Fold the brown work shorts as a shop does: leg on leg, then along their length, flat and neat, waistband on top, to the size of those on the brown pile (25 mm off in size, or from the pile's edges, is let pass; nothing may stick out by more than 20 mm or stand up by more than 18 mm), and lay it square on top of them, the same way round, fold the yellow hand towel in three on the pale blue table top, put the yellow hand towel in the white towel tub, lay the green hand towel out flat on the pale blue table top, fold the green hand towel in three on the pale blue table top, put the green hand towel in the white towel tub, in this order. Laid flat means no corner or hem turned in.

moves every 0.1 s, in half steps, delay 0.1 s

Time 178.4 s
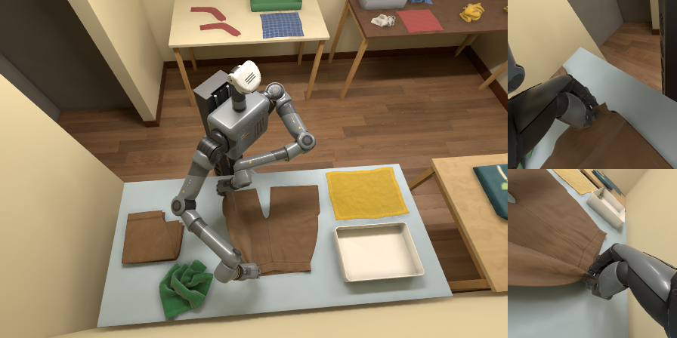C562 R497814279499600500600501505002t518542621i525560624m506561624r487556621e419768344 L465802381500600499600500491000t517457621i525442624m506441624r487447621e566748420

R524474503500502500500 L544450504502496499500
R524474503 L545452502502496499500
R524474502500502500500 L544452504500496500500
R524474502500504498500 L544454504500496500500
R524476503 L547456503
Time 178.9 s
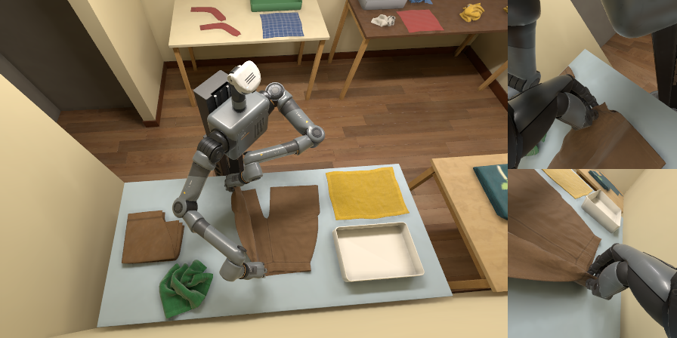C562 R504807280500600500600500503002t518542621i525560624m506561624r487556621e422767342 L477788382500600499600500495000t517457621i525442624m506442624r487447621e576743426

R526476504500502500500 L546456505502498500500
R526476502 L548456505500496500500
R526478502500502500500 L549456503500496500500
R526478502 L551456503500496498500
R528478502500502500500 L552458504502496499500
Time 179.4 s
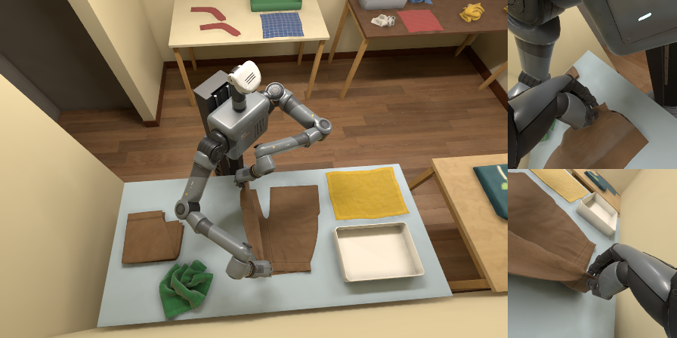C562 R511801280500600500600500501002t518542621i525560624m506561624r487556621e426765339 L491776383501600499600499498000t517457621i525442624m506442624r487447621e584738434

R530478503500502500500 L554458504502496500500
R532478503500504500500 L558460505
R534478504 L562460506500496500500
R534480504 L564464507e524482538
R536484504500502500500 L569472506500496500500
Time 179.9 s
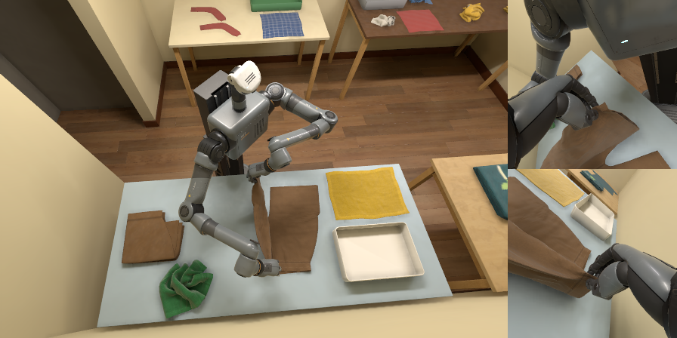C562 R520795281499600500600501499002t518542621i525560624m506561624r487556621e431764336 L507765384500600500600500501000t517457621i525442624m506442624r487447621e591735444

R538490505 L571478504
R538492503498502500500 L574486507500496498500
R538496503 L574494507502496499500
R540500503500502498500 L574502507502496500500
R540506503500504498500 L575510505500496500500
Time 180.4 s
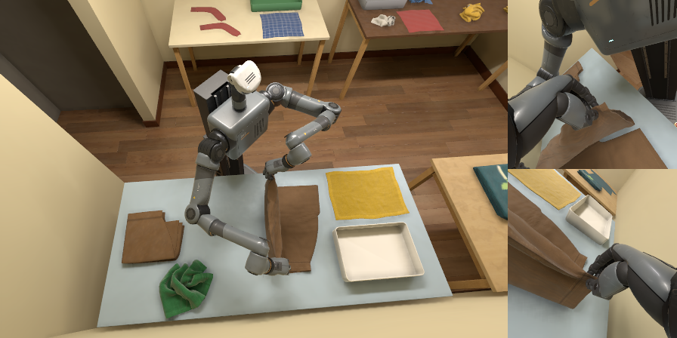C562 R531794282500600500600500497002t518542621i525560624m506561624r487556621e439764334 L527762385500600500600500505000t517457621i525442624m506442624r487447621e597735457

R538510503 L574518507500496498500
R536510502498502500500 L570522506
R536512504 L569524506500496500500
R532514503500502500500 L562526506e506502534
R528514502 L554528506500496498500
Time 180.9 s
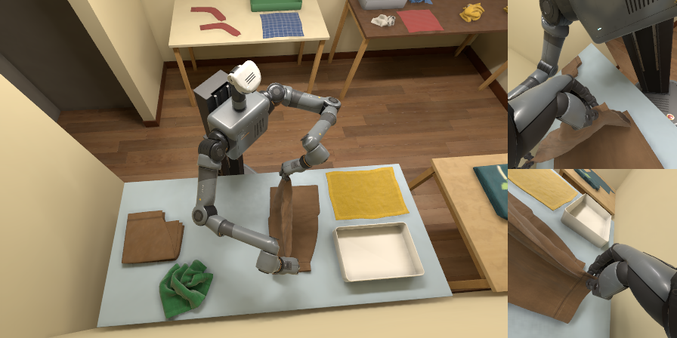C562 R541797283500600500600500495002t518542621i525560624m506561624r487556621e447766333 L546769387500600500600500508000t517457621i525442624m506442624r487447621e599737467

R524514503500502500500 L546526505
R522512501 L540524503
R518512500500502500500 L534522502500498500500
R516510502 L530520503
R512508503 L524518503
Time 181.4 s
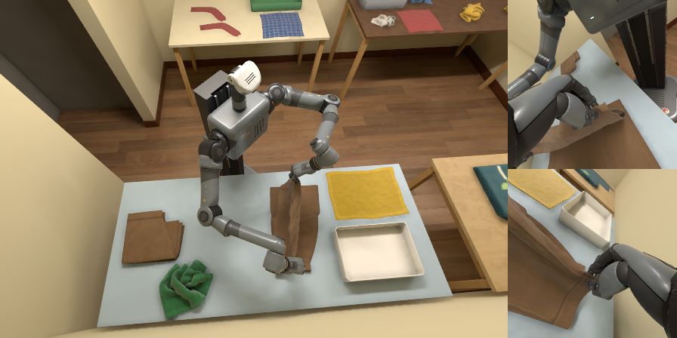C562 R546801283499600500600501493002t517542621i525560624m506561624r487556621e452767333 L557775387500600500599500510000t517457621i525442624m506442624r487447621e599740472

R508508502 L518514504500498498500
R506506501 L512510503
R504502499 L508506500
hold
R500500500
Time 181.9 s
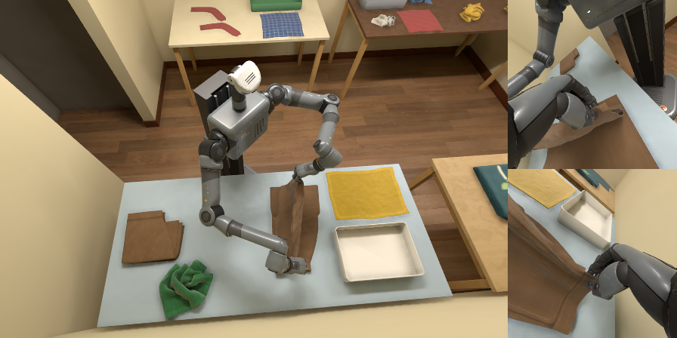C562 R548802283499600500600501493002t517542621i525560624m506561624r487556621e453767333 L560778388501600500599499511000t517457621i525442624m506442624r487447621e599740473

R500500502 L500500502
hold
hold
hold
hold
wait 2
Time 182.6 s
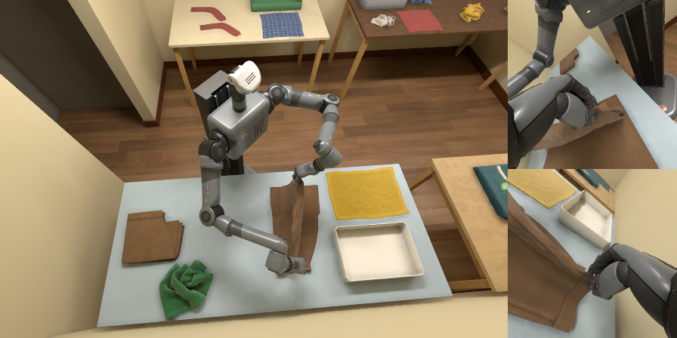C562 R548802283500600500600500493002t517542621i525560624m506561624r487556621e453767333 L560778388501600500599499511000t517457621i525442624m506442624r487447621e599740473

R502500500500502500500 L502504500500500502500
R504502501500502502500 L508508502499500504500
R508506500499500504500 L516514502499500506500
R512508501499500506500 L524522502500500510500
R518512502500502510500 L530532503499500514500
R520514501499502512500 L536540502498500516500
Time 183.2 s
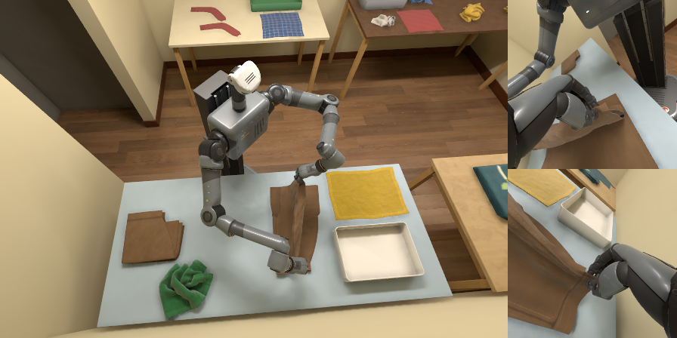C562 R550804283496600500600504492002t517542621i525560624m506561624r487556621e457766333 L564782388494600500599506511000t517457621i525442624m506442624r487447621e599744475

R524516502497502512500 L540544503498498518500
R522518501497502512500 L540546503499498520500
R520518503499502512500 L538548503499500520500
R520518503499502512500m500491497 L536548502497500520500
R518520502499500512500 L534548502497500520500e493520488
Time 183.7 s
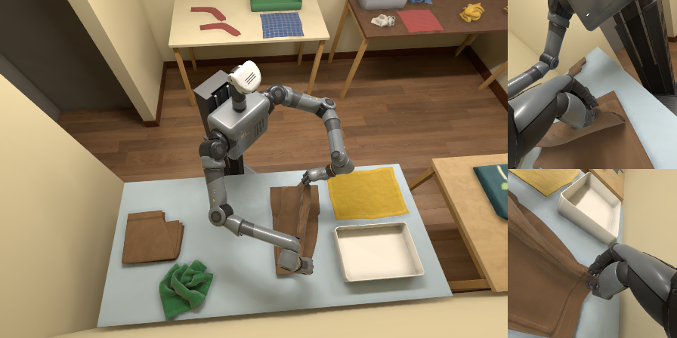C562 R556809284484599499598516490002t517542621i525560624m506561624r487556621e467765333 L574794388476597498596524511000t517457621i525442624m506441624r487447621e596752475

R516520502497500512500t504525488i499482493 L530548503499500520500
R516520502498500510500r500499500 L528546502500500518500
R516520502500500510500 L526546502498500518500
R514520501500500510500t504526487m500490496 L524544502497500520500
R512520503497500512500i498481492 L522544501499500520500
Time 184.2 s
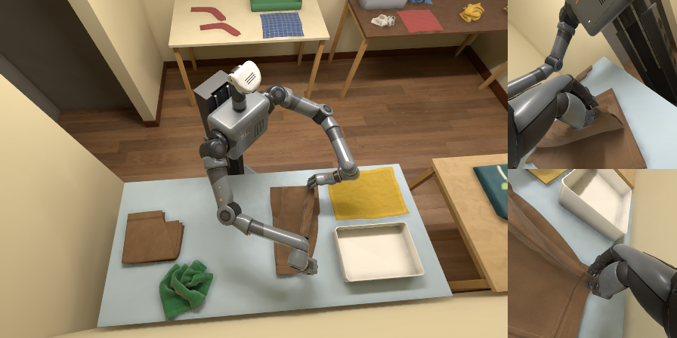C562 R560814284474596498596526490002t517542621i525560624m506561624r487555621e476763335 L581807388457590496590543511000t517457621i525442624m506441625r487447621e593759468

R512520503498500510500 L520542503498500518500
R510520500500500508500 L516540502498500516500
R510520502500500508500 L514536501499500512500
R508518502499500506500r500499500 L510530500500500510500
R506516501499500506500 L508524500500500510500
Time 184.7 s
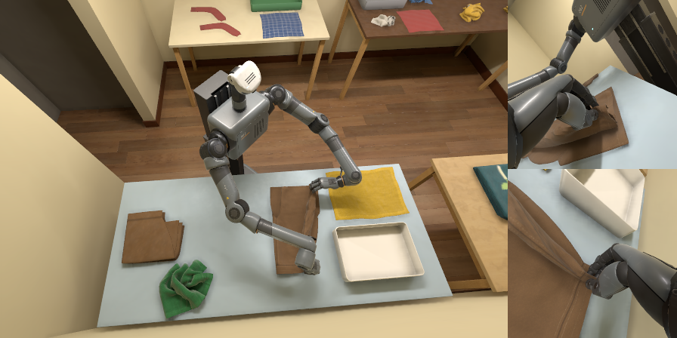C562 R563820285465594497593534490002t517542622i525560624m506560624r487555621e484761337 L586817388443582495582557510000t516457621i525442624m506441625r487447621e588763457

R504510501 L506518501500500508500
R503506503500500502500 L502512500499500504500
R501506502 L501508502500500502500
hold
R500500500 L500500500
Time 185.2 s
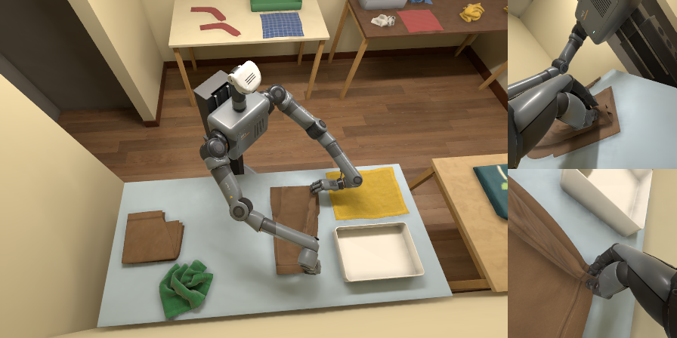C562 R563823285463593497592536489002t517542622i525560624m506560624r487554621e487760338 L587821389439579495578562510000t516457621i525442624m506441625r487447621e585763451

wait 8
Rt503524489i499483494m500491497 Lt504475488
Rt502518492i499486495m500493497 Lt503482493i499514495m500508497r500499500
Rt502516494i499488496m500494498 L502500500t501498499i500505498m500502499r500495500
R502500500t501511496i499491497m500495498r500502500 Lt500509502i500499500m500499500r499493500
R504500501t500500499i500497499m500499500r500505500 L502498500t500510502
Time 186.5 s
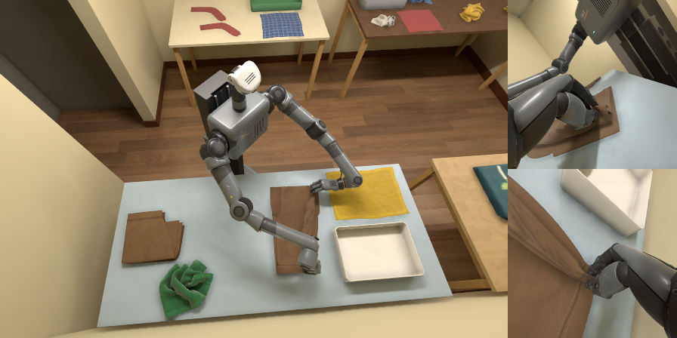C562 R563823285463593497593536489002t517541622i525559625m506560624r487554621e487760338 L587821389439579495578561510000t516458622i525441625m506441625r487444621e585763450

R506498501t500490501i500504500m500504500r499508500 L502496500t501514502i501494500m500495499r499494500
R506498501500498502500t500492501i500502500m500501500r500505500 L504496501t500506501i500497500m500498500r500497500
R506500501t500487501i501508500m500506500r499508500 L504496501t500507500i501494500m500494500r499494500
R506500501t500495501i500503500m500502500r500504500 L504496501t500501500i500497500m500497500r500497500
R506498499t500493500i501507500m500507500r499508500 L506496501t500506500i501493500m500493500r499494500
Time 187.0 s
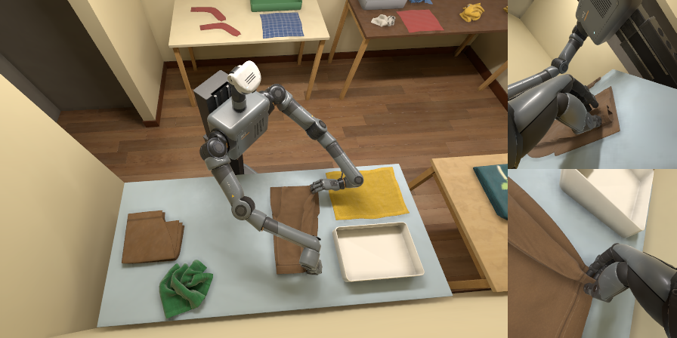C562 R565823285462593497592537490019t517529623i525564625m506564624r486564621e490759339 L588820389439579495578561510019t517472624i525436624m506436625r486435621e585762450

R506498499t500498500i500502500m500502500r500503500 L506494501t500502500i500498500m500498500r500498500
R508498502501500496500t500493500i501507500m500507500r499507500 L506494499500500498500t500505500i500495500m500495500r500495500
R510496502501500494500t500498500i500502500m500502500r500502500 L508494500501500496500t500502500i500498500m500498500r500498500
R510494500502500492500t500494500i501505500m500506500r500505500 L512492503501500494500t500504500i500496500m500496500r500496500
R512490501502500490500t500498500i500501500m500502500r500502500 L516488502502500492500t500502500i500498500m500498500
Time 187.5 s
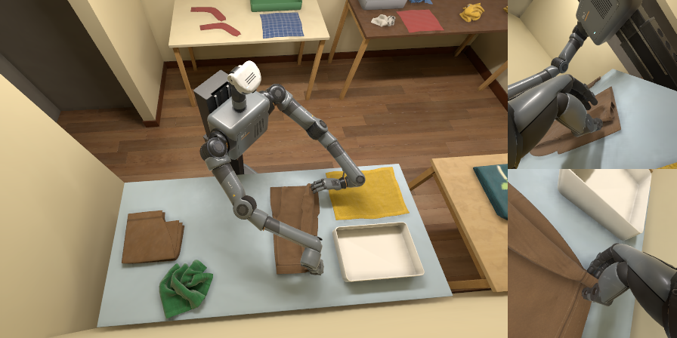C562 R567822285465594497593535490031t517523624i526571625m506571624r485571621e491758339 L590819389440580495579560510030t517476624i526430624m506430625r485430621e586761450

R512488501500500490500t500495500i500504500m500505500r500505500 L518486502502500492500t500504500i500497500m500497500r500496500
R512488503500500492500t500498500i500502500m500502500r500502500 L518486502500500492500r500498500
R508486502500500492500t500496500i500504500m500504500r500504500 L516486502500498490500t500503500i500497500m500497500r500497500
R504484501500502490500t500498500i500502500m500502500r500502500 L514484501503498488500t500502500
R498482500501504488500t500496500i500504500m500503500r500503500 L511480498503496486500t500503500i500497500m500497500r500498500e520484529
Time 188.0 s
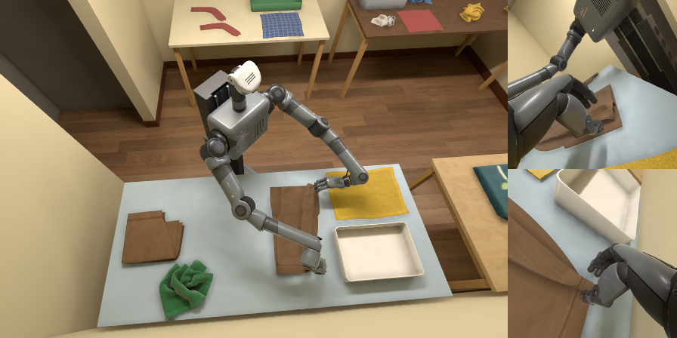C562 R571819286473596498596526490042t517518624i526576625m506576625r485576621e488760338 L595816389447585496584553511038t517481624i526426625m506426625r485425621e589759454

R496480501501504486500t500498500i500502500 L510476494502494482500r500498500
R493476503501504486500t500497500i500503500m500503500r500503500 L510474492505494481500t500503500i500498500m500498500r500498500
R495470505501504486500 L508472492505494481500i500498500m500498500r500498500
R493468504501504486500t500497500i500503500m500503500r500503500 L509468488505492481500t500502500i500498500m500498500r500498500
R490466506501504488500 L508466483504492482500t500502500i500498500m500498500r500498500
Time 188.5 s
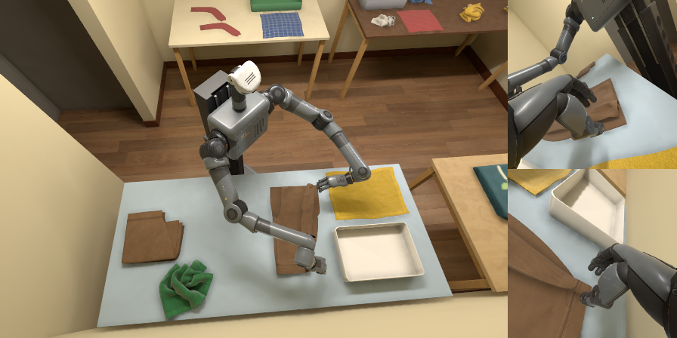C562 R570812286486599499598514487049t517514624i527579625m506580625r484580621e477764336 L598809387463593497591537517045t516484624i526422625m506422625r485422621e594754462

R488464507501504488500t500497500i500503500m500502500r500502500 L506466481502494482500t500502500i500498500m500498500r500498500
R488464507501504488500r500502500 L506464481502494482500t500502500i500498500m500498500r500498500
R488468506501504488500t500498500i500502500m500502500r500502500e464504494 L506466483504494484500r500498500
R489472504500502490500t500498500 L503474486503496486500t500502500i500499500m500499500
R491480504501502494500 L502482490502498490500i500499500
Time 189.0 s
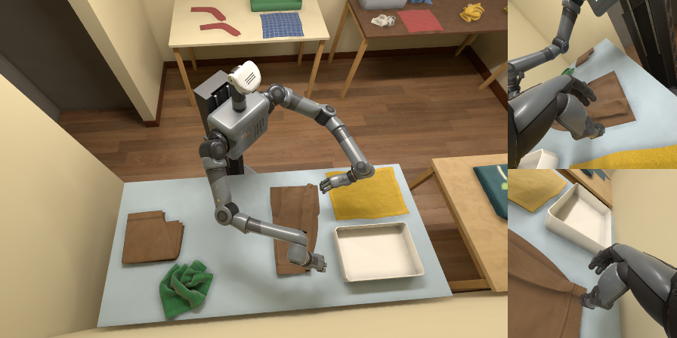C562 R567803288498600500599502483055t517511624i527583625m506583625r484583621e468766334 L600800383479598498595521524050t516486624i527420625m506420625r484420621e596748464

R495488503 L501488494501498494500
R498496501
hold
hold
hold
